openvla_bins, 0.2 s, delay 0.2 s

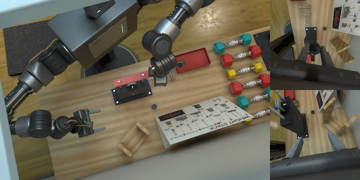R -161 138 1016, 61 -4 79, 28 94 -17, 72. L 98 -54 967, 0 19 98, 4 98 -19, 33. Base. Camera 1311, 0 -18 -98

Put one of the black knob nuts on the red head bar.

128 128 128 128 128 128 167 116 124 120 127 125 118 0 128 128 128
